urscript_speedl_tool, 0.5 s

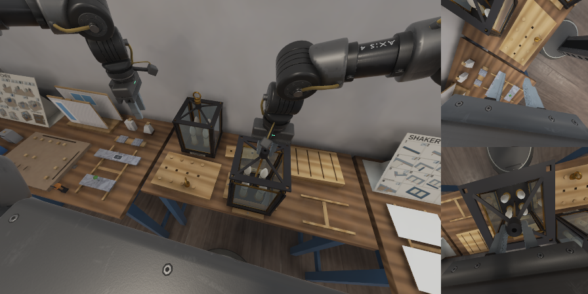R 149 443 328, 0 100 0, -97 0 24, 30. L -280 374 451, 0 100 0, 10 0 -99, 38. Base. Head 14 52. Camera 768, 0 79 62, 100 0 0

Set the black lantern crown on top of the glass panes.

speedl(in_tool([0.000, 0.000, 0.051, 0.00, 0.00, 0.00]), a=5) # right
rq_move(212) # right
speedl(in_tool([0.000, 0.000, 0.000, 0.00, 0.00, 0.00]), a=5) # left
rq_move(167) # left
set_base([0.000, 0.000, 0.000])
set_head([0.00, 0.00])
